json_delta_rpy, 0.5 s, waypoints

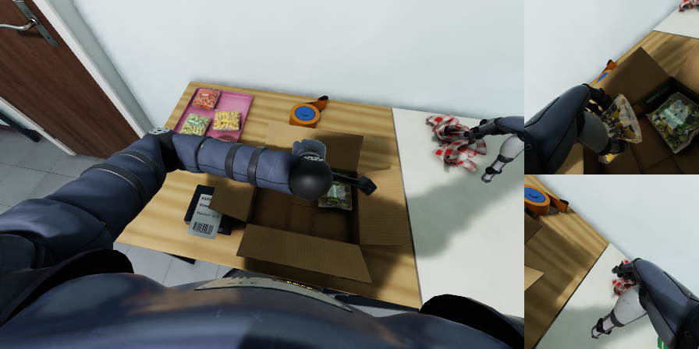R 450 -449 217, 0 0 -100, 100 0 0, 96, tips 15 -12 123, 21 106 124, 4 106 125, -13 107 122, -28 104 102. L 427 -85 130, 17 -2 -98, -98 13 -18, 64, tips 15 -6 124, 21 -85 125, 4 -85 126, -12 -80 122, -27 -81 109. Base. Head 7 60. Camera 116 7 608, 49 6 -87, 12 -99 0

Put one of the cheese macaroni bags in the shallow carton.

{"right": {"position": {"x": 0.0, "y": 0.3, "z": 0.2}}, "left": {"position": {"x": -13.5, "y": -11.0, "z": -7.7}, "rotation": {"roll": 0.0, "pitch": 0.2, "yaw": 0.0}, "grip": 0.63, "thumb": {"thumb_x": 0.0, "thumb_y": -1.7, "thumb_z": 0.1}, "index": {"index_x": 0.1, "index_y": 1.1, "index_z": 0.0}, "middle": {"middle_x": 0.0, "middle_y": 1.1, "middle_z": -0.1}, "ring": {"ring_x": 0.0, "ring_y": 0.2, "ring_z": -0.1}, "little": {"little_x": 0.0, "little_y": 0.2, "little_z": 0.0}}, "base": {"forward": 0.1, "left": 0.0, "turn_left": 0.0}}
